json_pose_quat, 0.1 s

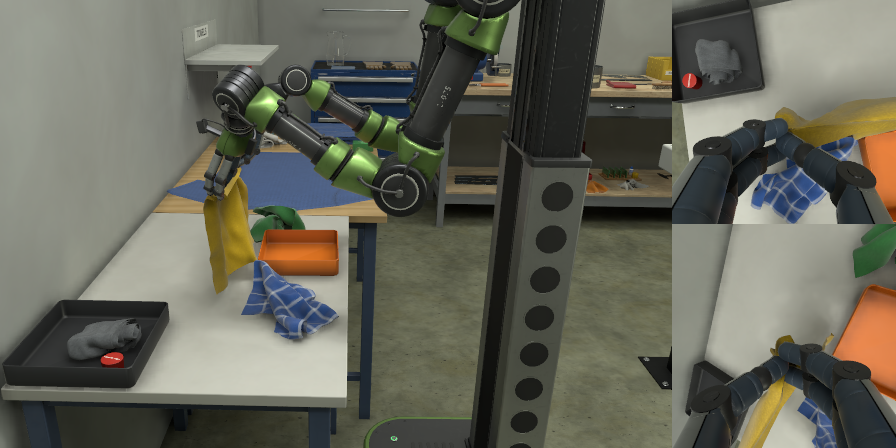R 570 -158 278, 37 0 -93, -84 -42 -34, 0, tips 0 -5 145, 12 4 146, -12 5 147. L 570 85 278, 37 0 -93, -26 -96 -10, 0, tips 0 2 143, 12 -6 146, -12 -3 146. Base. Camera 322 1295 686, 0 -93 -37, -100 -1 1
{"right": {"position": [0.570, -0.158, 0.278], "rotation": [0.102, -0.829, 0.527, -0.160], "gripper": 0.000, "thumb": [0.000, -0.005, 0.145], "index": [0.012, 0.004, 0.146], "middle": [-0.012, 0.005, 0.147]}, "left": {"position": [0.570, 0.085, 0.278], "rotation": [0.026, -0.972, 0.139, -0.187], "gripper": 0.000, "thumb": [0.000, 0.002, 0.143], "index": [0.012, -0.006, 0.146], "middle": [-0.012, -0.003, 0.146]}, "base": [0.000, 0.000, 0.000]}

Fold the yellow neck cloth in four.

{"right": {"position": [0.570, -0.158, 0.277], "thumb": [0.000, 0.014, 0.134], "index": [0.012, -0.012, 0.138], "middle": [-0.012, -0.012, 0.138]}, "left": {"thumb": [0.000, -0.014, 0.134], "index": [0.012, 0.009, 0.139], "middle": [-0.012, 0.013, 0.138]}}
